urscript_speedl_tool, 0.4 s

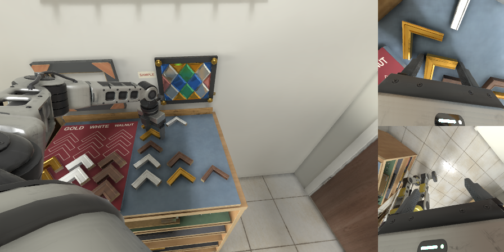R 440 184 -107, 0 100 0, 82 0 -57, 110. L -152 514 511, 0 100 0, 81 0 -58, 81. Base. Head 35 43. Camera 544, 0 68 73, 100 0 0

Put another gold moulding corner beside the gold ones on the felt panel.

speedl(in_tool([0.000, 0.000, 0.000, 0.00, 0.00, 0.00]), a=5) # right
rq_move(0) # right
speedl(in_tool([-0.002, -0.002, -0.015, 0.00, 0.00, 0.00]), a=5) # left
rq_move(114) # left
set_base([0.000, 0.000, 0.000])
set_head([0.00, 0.00])
